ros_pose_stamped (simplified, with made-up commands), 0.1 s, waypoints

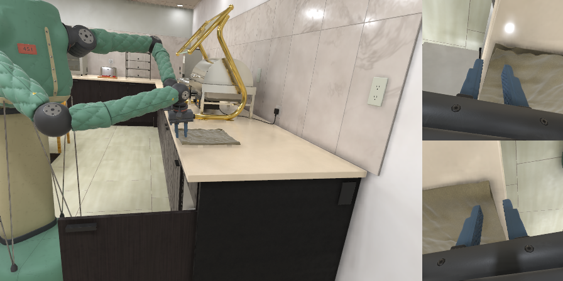R 686 358 917, -6 20 -98, -67 -73 -11, 30. L 501 530 917, 25 -9 -97, 68 72 11, 28. Camera 1428 -616 1248, -49 83 -28, 85 53 8
right_pose: {position: {x: 0.6861, y: 0.3579, z: 0.9166}, orientation: {x: -0.928, y: 0.357, z: 0.063, w: 0.084}}
right_gripper: {position: 0.0303}
left_pose: {position: {x: 0.5014, y: 0.5297, z: 0.9169}, orientation: {x: 0.371, y: 0.919, z: 0.006, w: 0.131}}
left_gripper: {position: 0.0281}

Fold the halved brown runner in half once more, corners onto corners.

right_pose: {position: {x: 0.6825, y: 0.3732, z: 0.8916}, orientation: {x: -0.928, y: 0.357, z: 0.062, w: 0.084}}
right_gripper: {position: 0.0253}
left_pose: {position: {x: 0.5179, y: 0.5221, z: 0.8919}, orientation: {x: 0.371, y: 0.919, z: 0.007, w: 0.131}}
left_gripper: {position: 0.0248}
